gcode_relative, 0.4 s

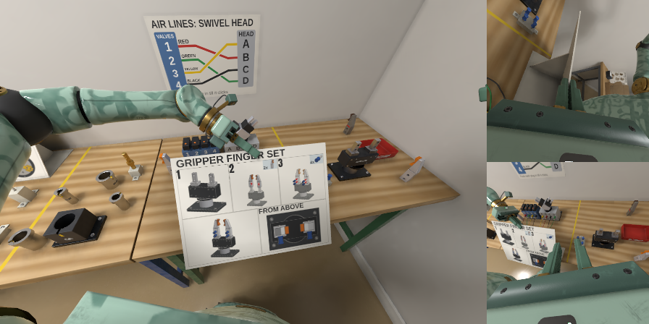R 428 -331 1336, 59 49 -64, 64 -77 0, 26. L 451 28 1141, -19 -84 -50, -72 -22 65, 3. Base. Camera 127 11 1433, 70 10 -71, 14 -99 0

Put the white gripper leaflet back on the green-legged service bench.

T2 G91 G1 X46.0 Y18.3 Z0.0 A0.0 B0.1 C0.2 S0.0
